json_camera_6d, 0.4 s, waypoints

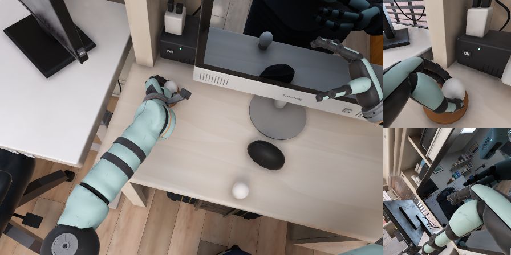R 222 -100 491, -99 -6 -9, 4 -99 17, 81, tips 13 -10 103, 18 89 104, 3 90 105. L -63 -110 797, 43 -11 90, 68 69 -25, 35, tips 13 -14 104, 18 -62 105, 3 -61 105. Camera 743, 6 -39 -92
{"right": {"position": [0.222, -0.100, 0.491], "rotation": [0.103, -0.160, -0.982, 0.045, -0.985, 0.166], "gripper": 0.081, "thumb": [0.013, -0.010, 0.103], "index": [0.018, 0.089, 0.104], "middle": [0.003, 0.090, 0.105]}, "left": {"position": [-0.063, -0.110, 0.797], "rotation": [0.587, -0.719, -0.371, 0.685, 0.686, -0.246], "gripper": 0.035, "thumb": [0.013, -0.014, 0.104], "index": [0.018, -0.062, 0.105], "middle": [0.003, -0.061, 0.105]}}

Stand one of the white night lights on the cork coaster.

{"right": {"position": [0.222, -0.100, 0.491], "rotation": [0.103, -0.159, -0.982, 0.045, -0.985, 0.164], "gripper": 0.081, "thumb": [0.013, -0.010, 0.103], "index": [0.018, 0.089, 0.104], "middle": [0.003, 0.090, 0.105]}, "left": {"position": [-0.063, -0.110, 0.798], "rotation": [0.587, -0.719, -0.371, 0.684, 0.686, -0.247], "gripper": 0.056, "thumb": [0.013, -0.002, 0.104], "index": [0.018, -0.075, 0.105], "middle": [0.003, -0.075, 0.105]}}
